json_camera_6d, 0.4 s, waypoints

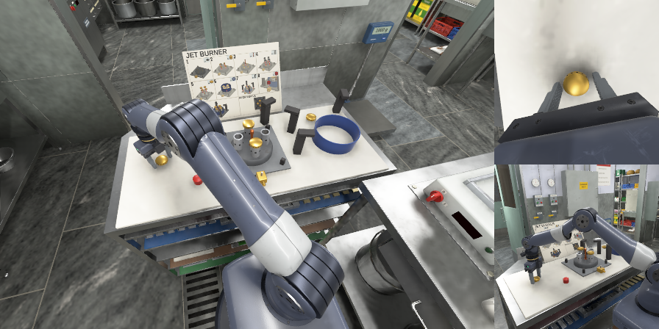R -332 -18 799, -1 62 78, 64 -60 48, 61. Base. Head -14 52. Camera 647, 0 -61 -79
{"arm": {"position": [-0.332, -0.018, 0.799], "rotation": [-0.770, -0.502, 0.393, 0.638, -0.602, 0.481], "gripper": 0.061}, "base": [0.000, 0.000, 0.000], "head": [-0.244, 0.909]}

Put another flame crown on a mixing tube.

{"arm": {"position": [-0.332, -0.018, 0.798], "rotation": [-0.770, -0.502, 0.394, 0.638, -0.602, 0.481], "gripper": 0.035}, "base": [0.000, 0.000, 0.000], "head": [-0.243, 0.908]}
